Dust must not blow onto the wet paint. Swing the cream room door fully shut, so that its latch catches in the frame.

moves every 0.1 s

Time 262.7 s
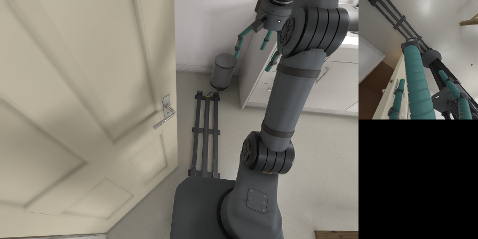C557 R574607390500600500599500488128e565549334

R500500500500500500460
R494499497501500502460
R484498492502500506460
R472496485503500509460
R461494478503500512460
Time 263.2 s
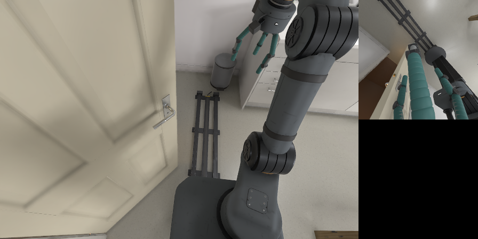C557 R565606386490599504599510489100e564546328

R455493475503500513460
R454493475504500513460
R453494475504500513460
R454494475503500513460
R454493475503500514460
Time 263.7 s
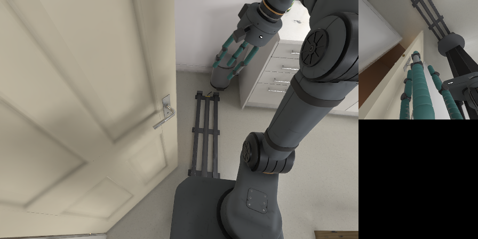C557 R542603374469595510594532490060e561539308

R454493475503500514460
R455493474503499513460
R455493474503499513460
R462494479503500511467
R473496485502500508500
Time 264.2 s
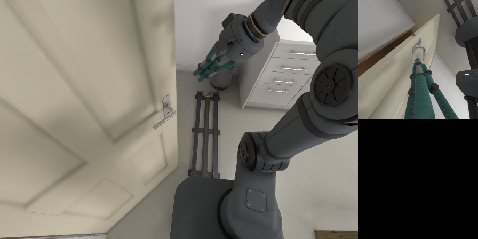C557 R519600361448584517584553493015e558539290

R481497489501500506500
R483498491501500506500
R483498492501499505500e513501491
R479497489502499506500e529500493
R474496486502500508500e535500492
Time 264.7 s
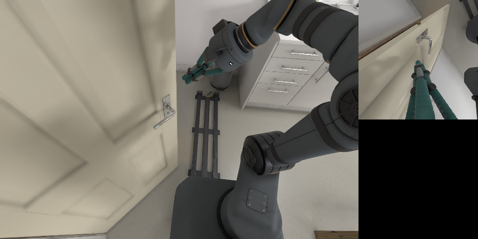C557 R508599355440578519578562495002e563540284

R469495483502500510500e531500492
R461494481503500511500e526500495
R455494481504500512500e521500498
R453493484504500513500e513499504
R453492488504499514500e506498510
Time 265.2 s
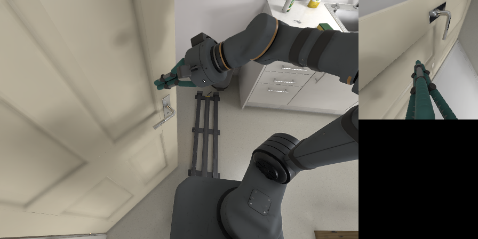C557 R484595346424561524563578500002e575540283

R458493492504499514500e500498512
R466494495504500514500e497498511
R476495498503500512500
R484496499503500508500
R490497501502500505500
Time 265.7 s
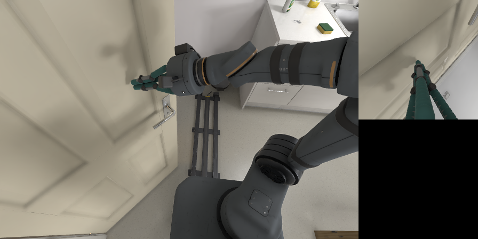C557 R469593344414543526546589505002e573539288

hold
hold
hold
hold
R495500504500500501500
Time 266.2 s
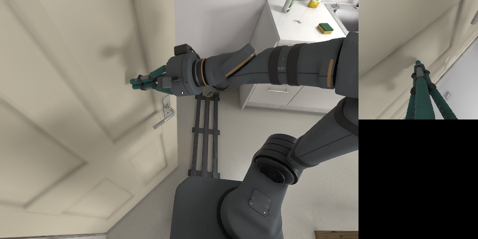C557 R469592344413542526545589505002e573539288

R492500509
R489501512501500501500
R488500513501501502500
R484500517501501502500
R481501519501500502500
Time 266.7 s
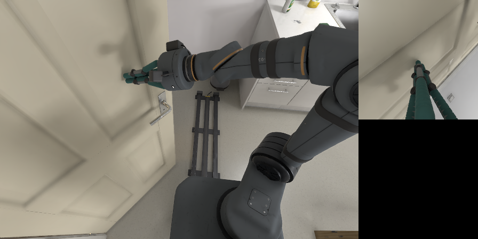C557 R462592351412539527542590506002e566538294

R477501522501500503500e479504522
R474501524501501504500
R472500524501501504500
R469499525502501504500
R468500525502501504500
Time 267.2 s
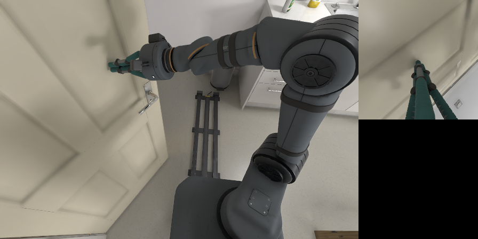C557 R447593364410533529536593508002e553541306

R467500524501501504500
R468500522501501504500
R467499521502501505500
R466499520502501505500
R466500519502501504500
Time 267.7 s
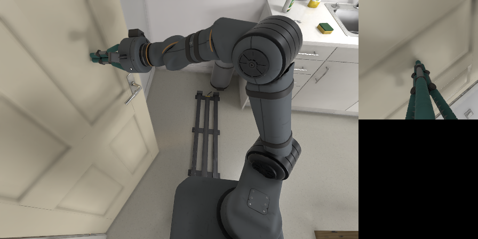C557 R429593376408525530529595510002e538547318

R465500518501501504500
R464499517501501504500
R464499516502501504500
R464500516502501504500
R464500514501500504500
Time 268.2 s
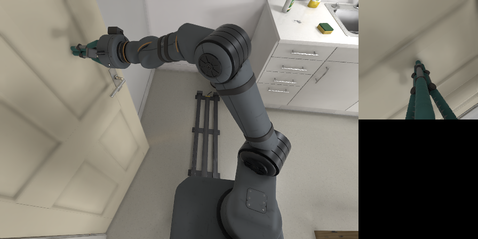C557 R410593385407518531523597512002e522556327

R465500512501500504500
R467499510502501504500
R469499509502501504500
R472499507501501504500
R474500506501501503500
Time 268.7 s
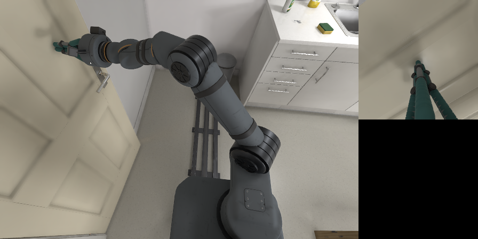C557 R393593390406511532516598514002e508565333

R475500505501501503500
R477499505
R480499504501500502500
R482499503501500502500
R484500503501501502500
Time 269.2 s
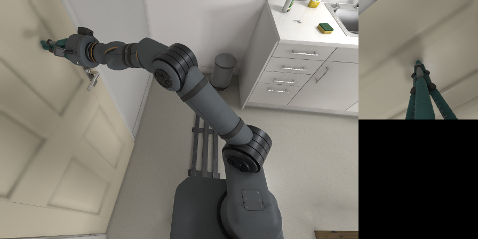C557 R382593393406507532513598516002e498571335

R486500502500501502500
R487499501
R487499502
R483499503
R480499503
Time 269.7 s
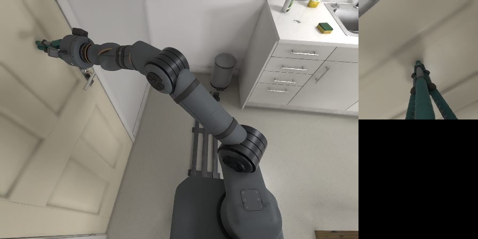C557 R376593394406506532512598516002e492574337

R480499503
R482499502
R481499503
hold
hold
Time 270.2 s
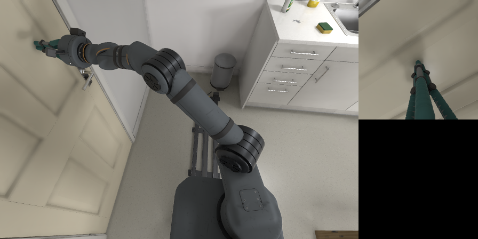C557 R374593394405506532512598516002e489575338

R490499500500501501540
R499499497500501501540
R514498492500501501540
R529497487500501501540
R540495487500501500540
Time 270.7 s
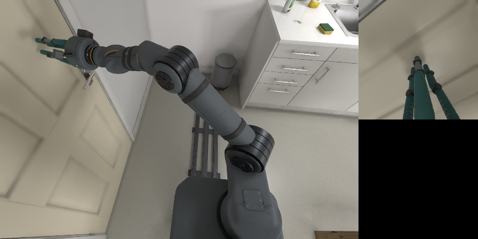C557 R385592390406505533511598516033e498572334

R542497488500500500540
R539499488500500500540
R538499487500499500540
R538497486500499499540
R537498488500499499540
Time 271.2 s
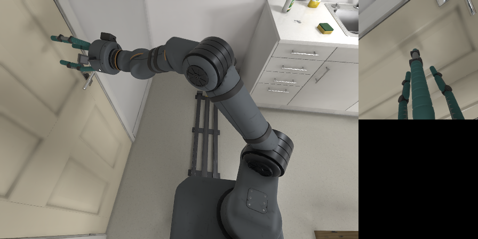C557 R405591383406505534511598516079e516563328

R530499490500499500540
R523500492500499500540e520495493
R517499494500500500536
R512499496
R506500498
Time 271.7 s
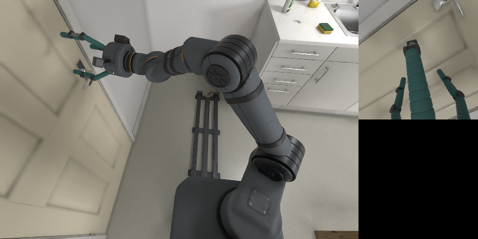C557 R415591380406505534511598517119e525559324

hold
hold
hold
hold
hold
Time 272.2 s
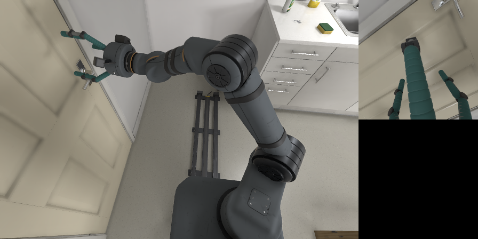C557 R415591380406505533511598517128e526559324

hold
hold
hold
hold
hold
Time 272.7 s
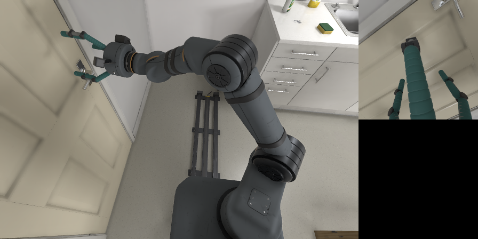C557 R415591380406505533511598517128e526559324

done
